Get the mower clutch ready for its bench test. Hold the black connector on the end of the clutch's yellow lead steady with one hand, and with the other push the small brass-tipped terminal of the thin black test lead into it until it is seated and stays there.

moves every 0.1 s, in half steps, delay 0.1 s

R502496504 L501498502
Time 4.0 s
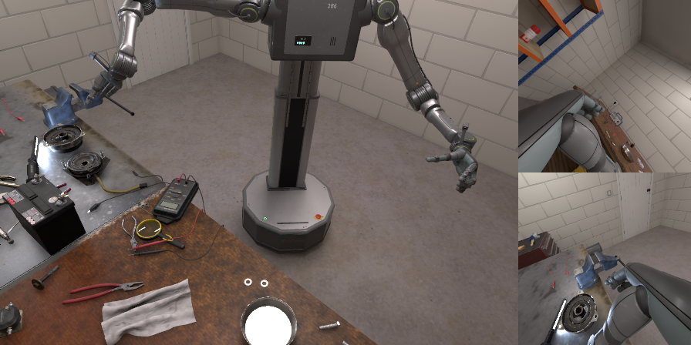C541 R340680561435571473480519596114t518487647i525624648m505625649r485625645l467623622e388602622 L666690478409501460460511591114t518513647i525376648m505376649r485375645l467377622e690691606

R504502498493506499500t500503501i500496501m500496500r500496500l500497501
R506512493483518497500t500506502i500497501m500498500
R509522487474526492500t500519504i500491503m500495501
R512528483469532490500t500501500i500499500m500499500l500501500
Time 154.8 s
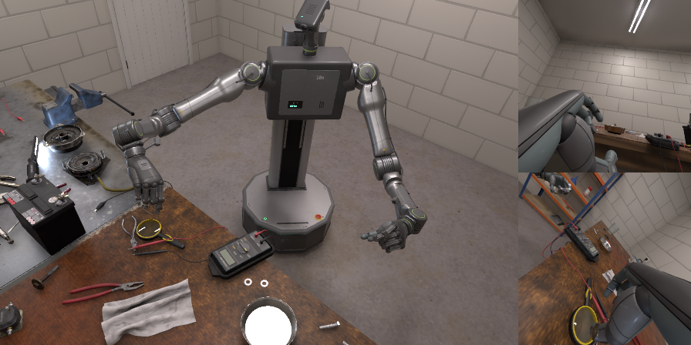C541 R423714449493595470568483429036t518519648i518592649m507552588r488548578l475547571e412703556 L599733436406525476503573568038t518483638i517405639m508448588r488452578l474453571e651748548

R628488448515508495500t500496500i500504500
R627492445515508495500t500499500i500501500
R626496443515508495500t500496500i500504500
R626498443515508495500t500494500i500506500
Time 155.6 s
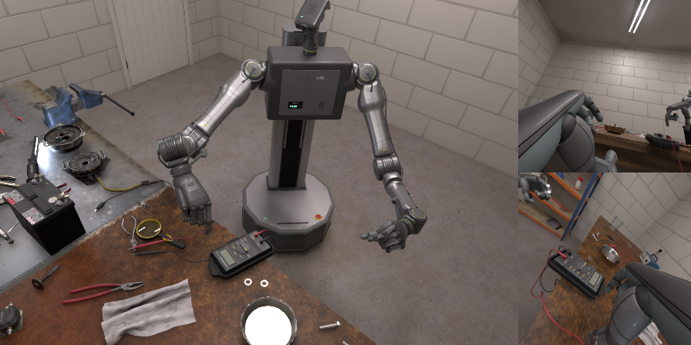C541 R464713431498599490560493420054t518507648i518604649m507552588r488548578l475547571e445705527 L599733436406525476503573568038t518483638i517405639m508448588r488452578l474453571e651748548

R618504446513508499500t500489500i500510500
R608510453510506498500t500489499i500510499
R590522462506504499500t500491499i500508499
R574534470t500495499
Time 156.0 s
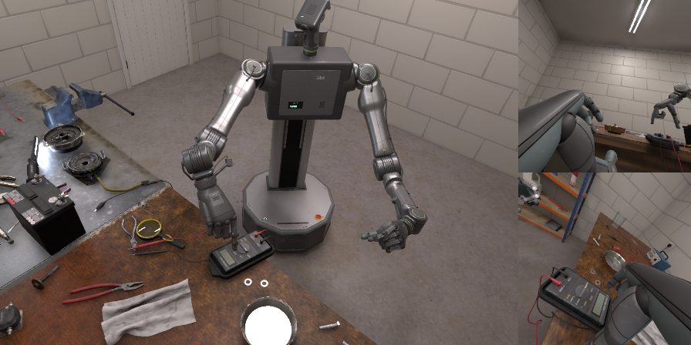C541 R482713423499600498556499417074t518494648i518618649m507552588r488548578l475547571e463699517 L599733436406525476503573568038t518483638i517405639m508448588r488452578l474453571e651748548

R553532482500502500500
hold
R511506499
hold
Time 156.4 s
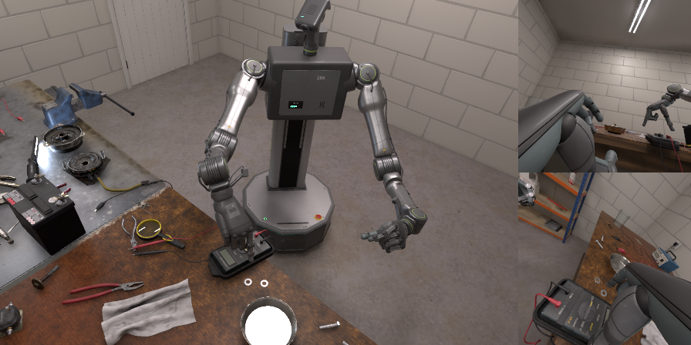C541 R494719418500600501555501417082t518487647i518622648m507552588r488548578l475547571e472698514 L599733436406525476503573568038t518483638i517405639m508448588r488452578l474453571e651748548

hold
hold
hold
Ri502502500m500500508r500499503
Ri504502500m498509532r500498519l501497510
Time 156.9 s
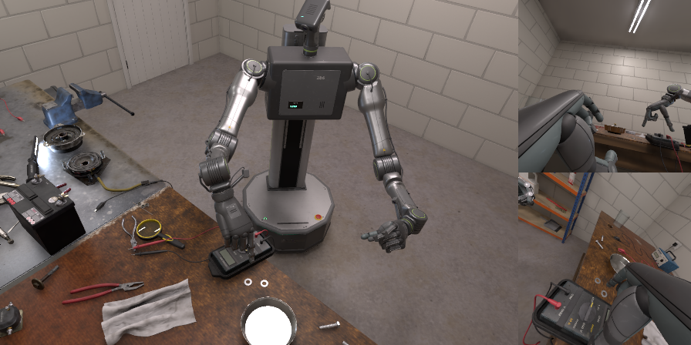C541 R494719418500600500555500416082t518487647i518622648m507552588r488548578l475547571e472699514 L599733436406525476503573568038t518483638i517405639m508448588r488452578l474453571e651748548

Ri506502500m497540554r497520553l500503537
Ri505501500m497567548r495561561l495536556
Rm499560525r496577541l492573540
Rm501533505r500547513l492569512
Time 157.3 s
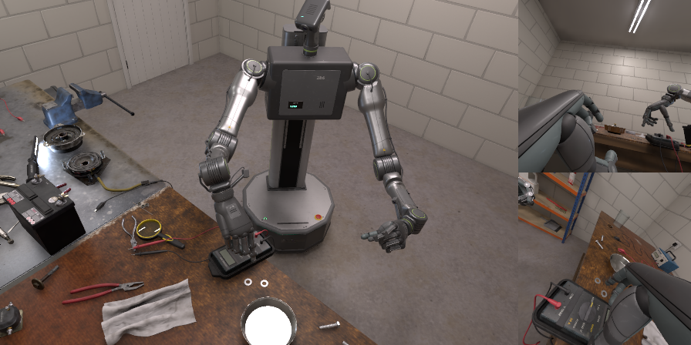C541 R494719418500600500555500416102t518487647i524624648m504590645r485568634l475552612e472699514 L599733436406525476503573568038t518483638i517405639m508448588r488452578l474453571e651748548

Rm501512499r502519498
Rr501509498l499513494
R502504504r500508499
R502522504500498500500
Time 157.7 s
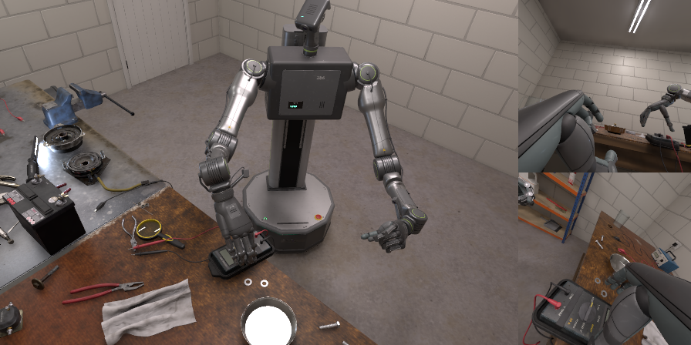C541 R494719418500600500555500416114t518487647i525624648m505624649r485621645l467620624e472699514 L599733436406525476503573568038t518483638i517405639m508448588r488452578l474453571e651748548

R503542505500496500500
R501552506
R500550504500496500500
R500544504
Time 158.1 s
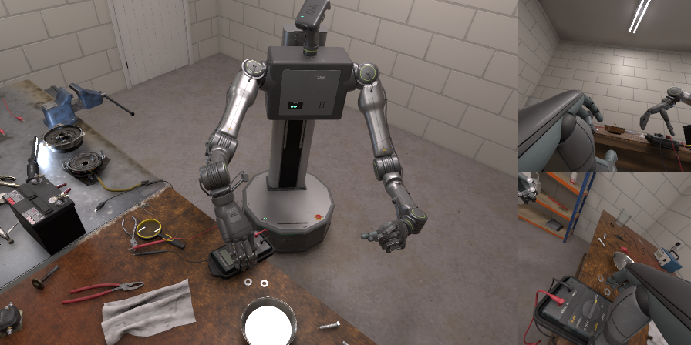C541 R494725418500600500556500417114t518487647i525624648m505625649r485625645l467623622e472702515 L599733436406525476503573568038t518483638i517405639m508448588r488452578l474453571e651748548

R502538504
R502534504
R502530504
R500520504
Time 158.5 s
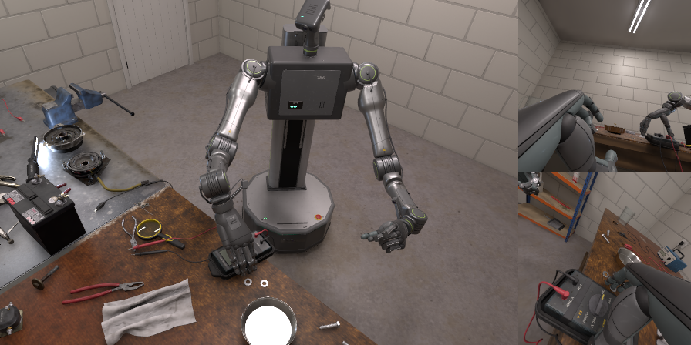C541 R494732418500600500557500418114t518487647i525624648m505625649r485625645l467623622e472706516 L599733436406525476503573568038t518483638i517405639m508448588r488452578l474453571e651748548

hold
hold
hold
hold
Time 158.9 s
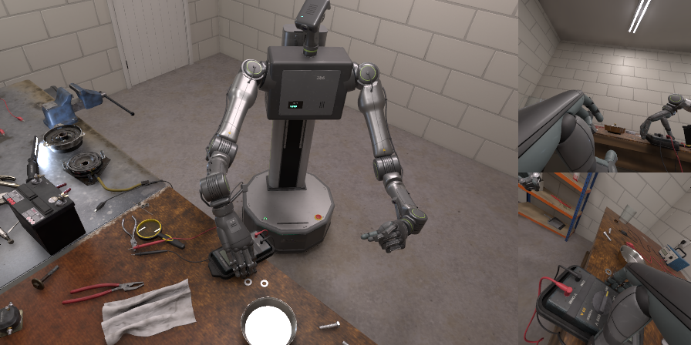C541 R494735418500600500557500418114t518487647i525624648m505625649r485625645l467623622e472708517 L599733436406525476503573568038t518483638i517405639m508448588r488452578l474453571e651748548

hold
Rt500504501i500497501m500499500r500499500
Rt500507501i500494501m500495500r500496500l500497502
Rt500510501i500491501m500492500r500492500l500494503
Rt500501501i500490500m500490501r500490500l500492504
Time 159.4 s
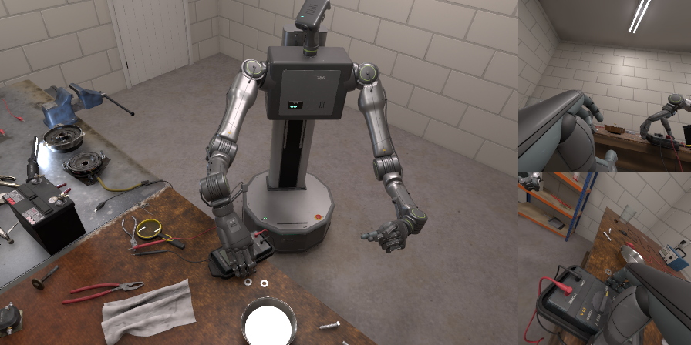C541 R494735418500600500557500418114t518490648i525621649m505623649r485624645l467622623e472708517 L599733436406525476503573568038t518483638i517405639m508448588r488452578l474453571e651748548

Ri500491499m500489500r500490500l500493503
Ri500502500m500495500r500496500l500495503
Rt500505501i500499500m499500500r500496500l500496502
Rt500523503i500490501m500496500r500495500l501496502
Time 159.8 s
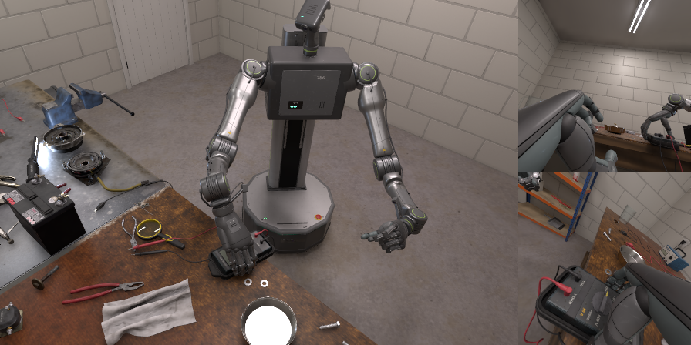C541 R494735418500600500557500418106t518489647i525613649m505612649r485613645l467613627e472708517 L599733436406525476503573568038t518483638i517405639m508448588r488452578l474453571e651748548

Rt501538502i500480501m500491500r500496500
Rt501546501i499477501m500488500r500495500
Rt501544500
hold
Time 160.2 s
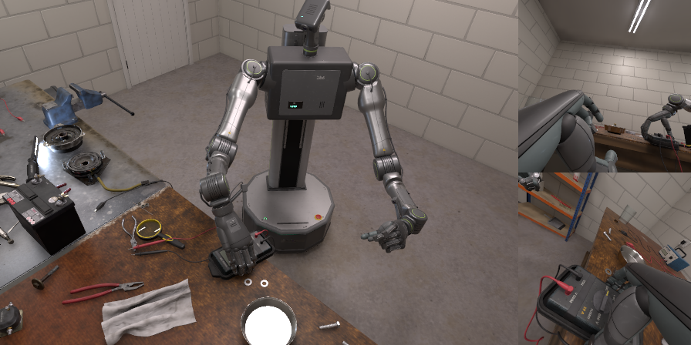C541 R494735418500600500557500418101t518494648i525613649m505613649r485613645l467609629e472708517 L599733436406525476503573568038t518483638i517405639m508448588r488452578l474453571e651748548

hold
hold
hold
R501488502
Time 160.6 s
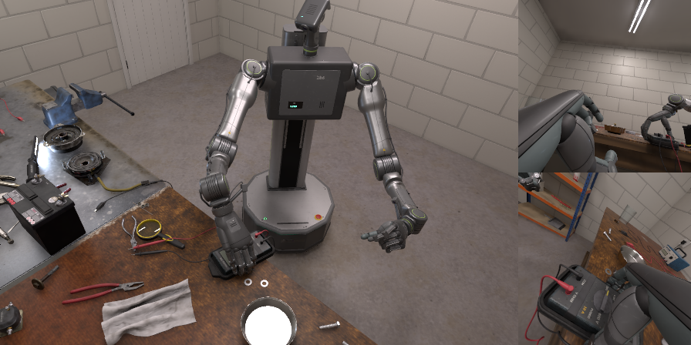C541 R494735418500600500557500418101t518495648i525613649m504614649r485614645l467609629e472708517 L599733436406525476503573568038t518483638i517405639m508448588r488452578l474453571e651748548

R503480501
R501466502
R502452504
R503440505
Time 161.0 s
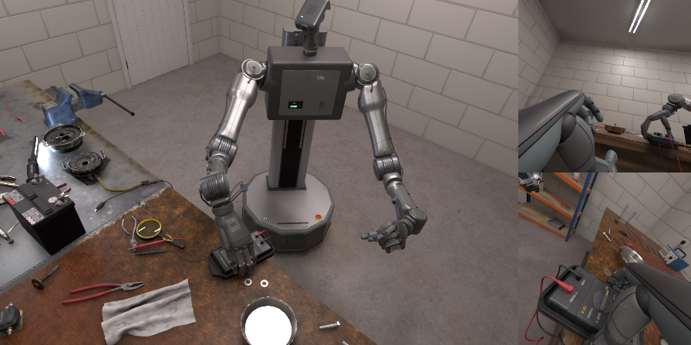C541 R494733418500600500557500418100t519496648i524614649m504614649r485614644l467609629e472707517 L599733436406525476503573568038t518483638i517405639m508448588r488452578l474453571e651748548

R503436505
R502450504
hold
hold
